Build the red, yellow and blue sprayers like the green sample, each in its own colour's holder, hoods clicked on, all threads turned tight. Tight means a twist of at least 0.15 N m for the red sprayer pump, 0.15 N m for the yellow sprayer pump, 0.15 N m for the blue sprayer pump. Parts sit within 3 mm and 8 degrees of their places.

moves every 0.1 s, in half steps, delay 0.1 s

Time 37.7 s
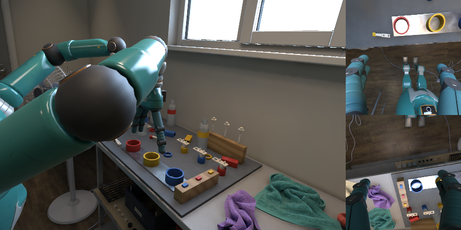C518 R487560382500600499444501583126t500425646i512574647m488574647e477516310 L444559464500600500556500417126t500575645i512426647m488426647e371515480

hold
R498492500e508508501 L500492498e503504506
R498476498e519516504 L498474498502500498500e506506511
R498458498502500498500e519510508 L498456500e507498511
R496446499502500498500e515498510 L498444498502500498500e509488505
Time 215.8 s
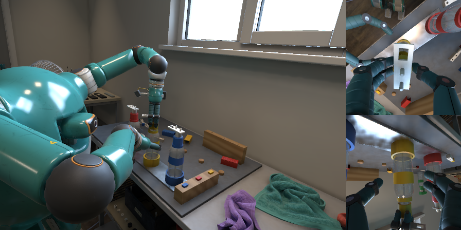C518 R481593433521553582403500525079t500451646i512548646m488548646e470549312 L485573449499600498497502600028t500523645i512479646m488477647e457509520

L500510500e498496500
L500500500t500476490i500517494m500521493e500500500
Lt500475489i500518494m500522492
hold
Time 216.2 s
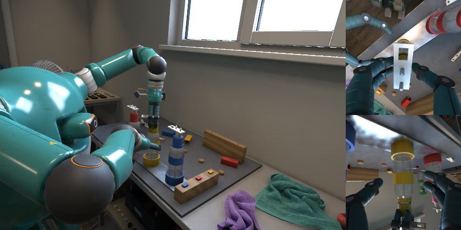C518 R480593433521553582403500525079t500451646i512548646m488548646e470549312 L485573449500600498497502600028t500523645i512479646m488477647e457509520

hold
hold
hold
R502502502 L500504500500546502500t500478491i500516495m500520493
R503504506 L500508500500592502500
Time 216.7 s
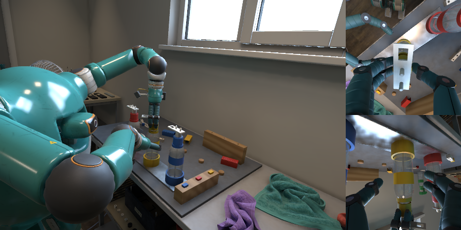C518 R481593433521553582403500525079t500451646i512548646m488548646e470549312 L485573449499600498497502600027t500523645i512479646m488477647e457509520

R502508512 L502508500500610502500t500477490i500517494m500521492
R504510518 L502508500500614502500t500474488i500519493m500523491
R507512519 L500508498500612502500t500471486i500522492m500525490e510510497
R507514523 L500508498500612500500t500470485i500523491m500527489e507506495
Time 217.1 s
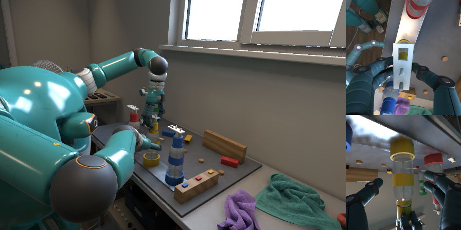C518 R481594436521553582403500525079t500451646i512548646m488548646e471551314 L485574449498600499567502574027t500522645i512479646m488478647e459513520

R507516523 L500508498500614500500
R507516525 L498508500500614502500
R507518525 L500508500500612502500
R507516525t500505500i500496500m500496500 L500508500500612502500
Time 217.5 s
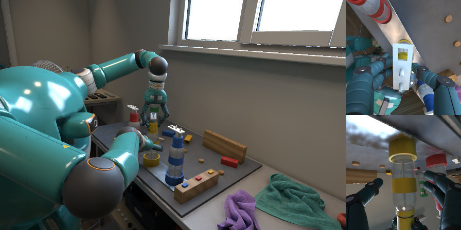C518 R482598441521553582403500525079t500451646i512548646m488548646e472555319 L485574449498600501600502499027t500522644i512479646m488477647e461514519

R507514525i500495500m500495500e509510525 L498508498502612502500e508508497
R505514524i500495500m500495500e509508523 L498508498500614500500e506506497
R504510516t500503500i500495500m500495500 L498506500500614502500e504512501
R503506510 L496506502500614502500
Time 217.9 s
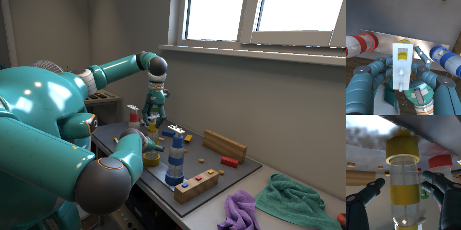C518 R484601446521553582403500525072t500455646i512544646m488544646e474558325 L485574449499600503574503432027t500522644i512479646m488477647e462516519

R502502504t500500499i500499500m500499500 L496508501500612502500
Rt500504499i500496500m500496500 L498508500500612502500
Rt500502500i500499500m500499500 L498508500500614502500e501510504
Rt500504500i500497500m500497500 L498508502500614502500e497508506
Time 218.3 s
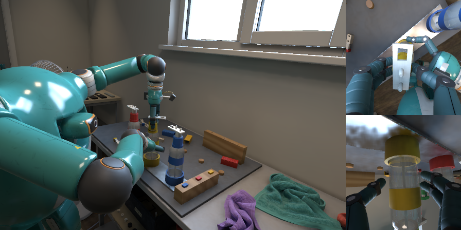C518 R484602447521553582403500525067t500457645i512541646m488541646e474558326 L485574449500600503498503400027t500522644i512479646m488477647e463520519

Rt500500501i500501500m500501500 L498506502500614502500e499512506
L499506504500612502500
Rt500499500i500501500m500501500 L499508504500612502500
L498508502500612502500
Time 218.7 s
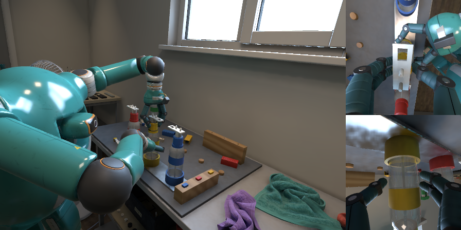C518 R484602447521553582403500525063t500459646i512539646m488539646e474559326 L485574449502600501417502444027t500522644i512479646m488477647e463522520

L500508502500614502500e499512504
L500508502500614502500e499510504
L501508504500612502500e500512502
L501508504500614502500e502516502
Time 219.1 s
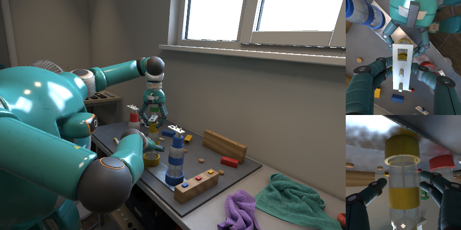C518 R484602447521553582403500525063t500459645i512540646m488540646e474558326 L485574449502600499403503525027t500522644i512479646m488477647e462524521

L502508502500612502500e504516499
L502506502502606502500e506514497
L500502502502566502500
L500496500500516502500
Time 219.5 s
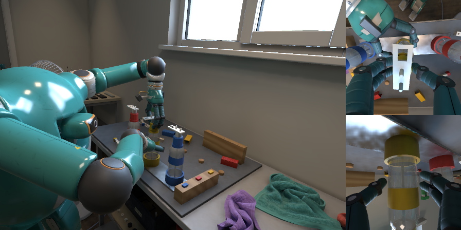C518 R484602447521553582403500525063t500459645i512540646m488540646e474558326 L485574449501600498453502588027t500522644i512479646m488477647e463527522

L500496500500456502500
L500498500500406500500t500476490i500518494m500523492
L498500500502386498500t500478491i500517494m500522492
L498500500502384498500t500475489i500519493m500524491e496480499
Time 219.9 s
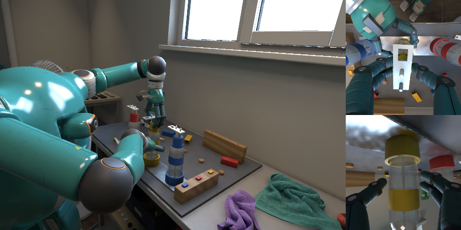C518 R484602447521553582403500525063t500459645i512540646m488540646e474558326 L485574449501600498431502573027t500522644i512479646m488477647e463526522

L498500498500382498500t500472487i500521492m500526489
L498500498500382500500t500470486i500523492m500527489
L500500500500382500500
L502498500500384498500e499484496
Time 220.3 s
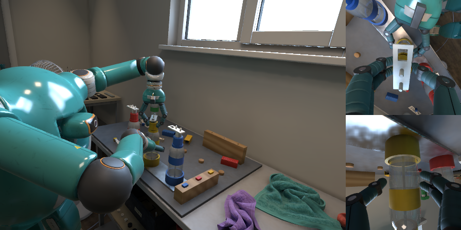C518 R484602447521553582403500525063t500459645i512540646m488540646e474558326 L485574449502600500400502492027t500522645i512479646m488477647e462523521

L500500498500382498500
L500500498500382498500
L500500498500384498500e499486494
L500500500500382498500
